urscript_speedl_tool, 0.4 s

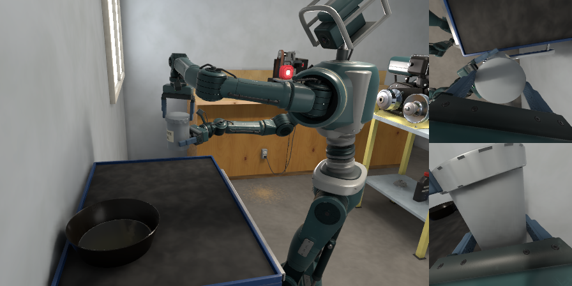R -143 413 1177, -84 13 -53, -54 1 84, 89. L -135 313 1180, -3 100 1, -99 -3 15, 98. Camera 483, 1 34 94, 100 -3 0

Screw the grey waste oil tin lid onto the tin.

speedl(in_tool([0.000, 0.000, 0.000, 0.00, 0.00, 0.00]), a=5) # right
rq_move(83) # right
speedl(in_tool([-0.001, -0.001, -0.035, 0.00, 0.00, 0.00]), a=5) # left
rq_move(60) # left
